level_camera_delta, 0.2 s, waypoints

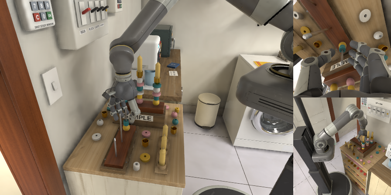R -81 459 659, 2 100 0, -72 2 70, 42, tips 0 -34 176, 30 31 178, 0 32 179, -30 31 178. Base. Camera 564, 1 48 87, 100 -2 0

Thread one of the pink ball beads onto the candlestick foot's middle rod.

R499457500500500500499t500500500i500500500m500501500r500500500 B500500500
